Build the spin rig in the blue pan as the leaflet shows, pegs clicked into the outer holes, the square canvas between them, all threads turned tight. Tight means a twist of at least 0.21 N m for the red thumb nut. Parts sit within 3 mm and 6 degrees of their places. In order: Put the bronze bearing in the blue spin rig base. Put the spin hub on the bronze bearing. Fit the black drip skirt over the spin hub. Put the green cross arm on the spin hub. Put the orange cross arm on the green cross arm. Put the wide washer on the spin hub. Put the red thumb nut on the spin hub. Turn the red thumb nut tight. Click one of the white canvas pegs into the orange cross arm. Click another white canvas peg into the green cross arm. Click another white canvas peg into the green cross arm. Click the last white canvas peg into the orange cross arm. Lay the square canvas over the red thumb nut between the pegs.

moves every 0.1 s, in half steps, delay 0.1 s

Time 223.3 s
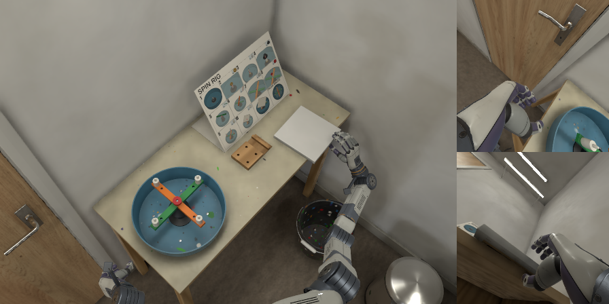C558 R606862488430493571505400495058t515517625i521591625m504589626r487576622l473579609e601880389 L416824351518564575590458514040t515481624i521426625m504425625r488425622l472423609e422796237

Rt500503500i500489500m500490500r500497500l500496500
Ri500488500m500488500r500495500l500495500
Rt500508499i500495500m500497500r500497500l500497500
Rt502525493i500488498m501495498r500499500l500499500
Rt500490500i500506500m500505500r500507500l500506500
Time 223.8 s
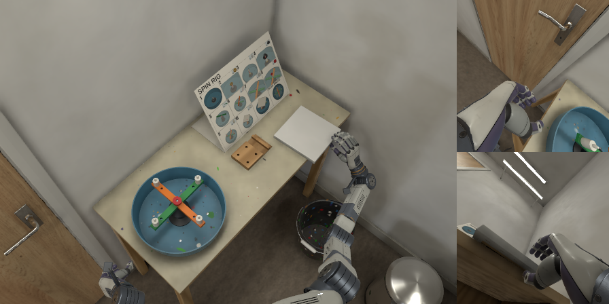C558 R606862488430492571506400494036t515525624i521576625m504577625r487576622l472578609e600879390 L416824351518564575590458514040t515481624i521426625m504425625r488425622l472423609e422796237

R498500500491502492500t499479501i500510500m500507500r500509500l500508500
R496500501483502484500t499469503m500508501
R495502503478502479500t499486500
R495504503476504477500t500497500l500501500
R495504503476504479500e525516470
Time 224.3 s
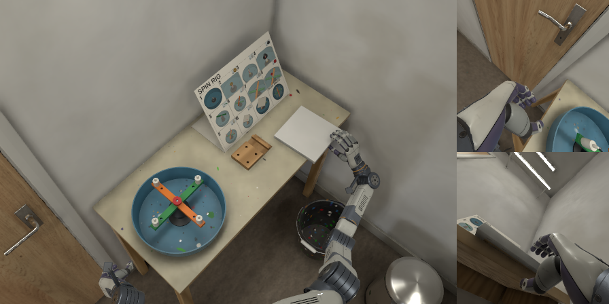C558 R606863488431509572494400507062t515507624i521584625m504584625r487585622l472586609e601882386 L416824351518564575590458514040t515481624i521426625m504425625r488425622l472423609e422796237

R493504503478504479500t500502500
R493506505479502481500
R493512505483502484500
R495518505490502490500
R497518504498502498500
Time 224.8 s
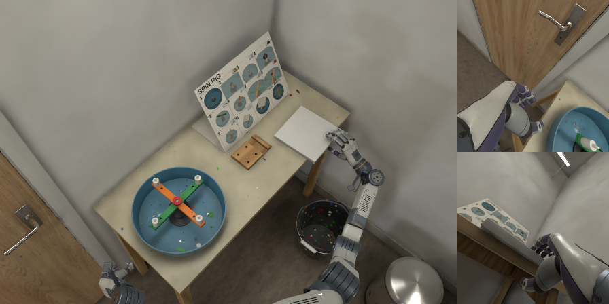C558 R604866489437533570478406525060t515509624i521584625m504584625r487585622l472587609e607884381 L416824351518564575590458514040t515481624i521426625m504425625r488425622l472423609e422796237

R500516500511500508500
R505516497519500518500
R507514497524500521500
R507510495524500521500i500497501m500497500
R507498495522500521500m500496500
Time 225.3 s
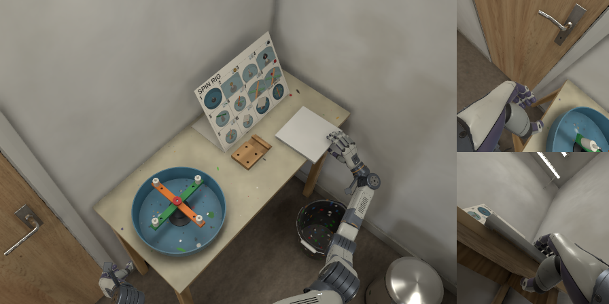C558 R605868489434516573489401512063t515509624i521586625m504587625r487586622l472587609e603884383 L416824351518564575590458514040t515481624i521426625m504425625r488425622l472423609e422796237

R507484497519500518500t500507500i500498500m500499499r500500499l501494500
R506476499517500516500t500505501m500499500r500500499l501496500
R504474499516500513500t501517498i500493499m500496499r500498500l500496500
R502482498512500511500t500503500i500495500m500495500r500495500l500497500
R502490498507500508500t500503500i500495500m500490500r500489500l500496500
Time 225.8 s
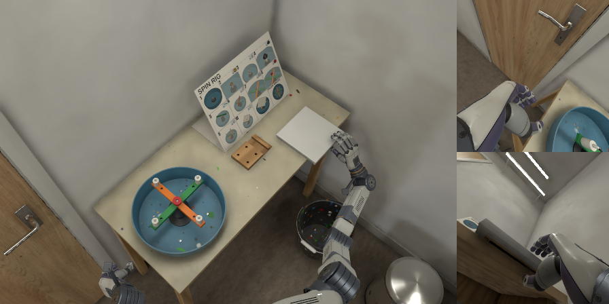C558 R606863489433495574504400496047t515519624i521581625m504582625r487584621l473582609e599882388 L416824351518564575590458514040t515481624i521426625m504425625r488425622l472423609e422796237

Rt499499501i500495501m500496501r500495500l500496500
R500498500i500495500m500496500r500495500l500496500
Rt500503500i500498500r500497500
Rt501518496i500491498m500493499
Rt500504500i500495500m500495500r500495500l500496500
